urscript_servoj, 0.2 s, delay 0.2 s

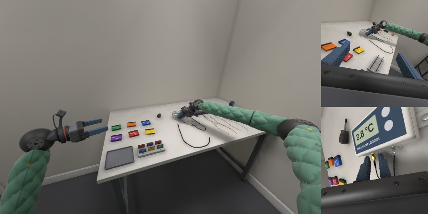R joints 81 59 -86 86 -71 45 22, 941 -384 35, 45 54 -71, 6 -81 -58, 19. L joints 23 25 0 133 -99 67 -9, 644 149 228, 44 -90 -8, -89 -44 14, 110. Torso joints 526. Camera 151 -24 519, 89 -21 -41, -23 -97 0
servoj([1.4165, 1.0289, -1.5075, 1.4960, -1.2428, 0.7874, 0.3798]) # right
rq_move(210) # right
servoj([0.3961, 0.4431, -0.0071, 2.3201, -1.7194, 1.1703, -0.1581]) # left
rq_move(0) # left
set_torso([0.526])

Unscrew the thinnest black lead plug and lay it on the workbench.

servoj([1.1997, 1.0269, -1.2831, 1.4059, -0.7743, 0.7751, 0.1090]) # right
rq_move(251) # right
servoj([0.3942, 0.4435, -0.0051, 2.3201, -1.7181, 1.1695, -0.1596]) # left
